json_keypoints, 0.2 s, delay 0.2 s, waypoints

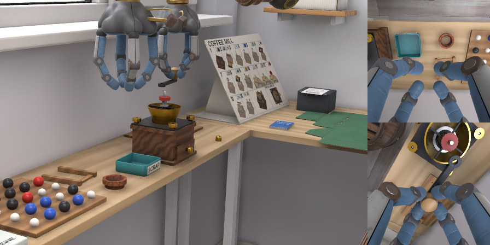R 569 -23 214, 0 -1 -100, 95 -30 1, 20, tips 0 -19 178, 20 0 178, 1 21 178, -20 0 178. L 575 281 229, 0 0 -100, -62 79 0, 31, tips 0 25 178, 25 0 178, 0 -25 179, -25 0 179. Camera 7 1529 461, 32 -92 -23, -94 -33 4
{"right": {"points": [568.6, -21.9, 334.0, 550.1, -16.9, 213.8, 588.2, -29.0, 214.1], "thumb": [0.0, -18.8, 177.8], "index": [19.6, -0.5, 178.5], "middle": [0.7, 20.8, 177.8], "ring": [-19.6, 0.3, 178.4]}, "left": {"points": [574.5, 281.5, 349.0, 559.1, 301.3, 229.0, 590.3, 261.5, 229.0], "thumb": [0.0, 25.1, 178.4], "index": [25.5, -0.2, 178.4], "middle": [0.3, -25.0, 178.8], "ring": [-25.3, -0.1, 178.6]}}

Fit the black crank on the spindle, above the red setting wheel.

{"right": {"points": [560.8, 2.6, 350.6, 549.5, 6.5, 230.6, 573.3, -1.5, 230.7], "thumb": [0.0, -0.5, 166.7], "index": [-9.9, -0.2, 159.7], "middle": [-0.2, -6.1, 160.8], "ring": [8.4, -0.7, 160.4]}, "left": {"points": [574.8, 282.7, 349.0, 558.6, 301.7, 228.9, 591.0, 261.5, 229.2], "index": [26.4, 0.8, 178.5], "middle": [0.4, -25.3, 178.7], "ring": [-25.1, 0.0, 178.4]}}
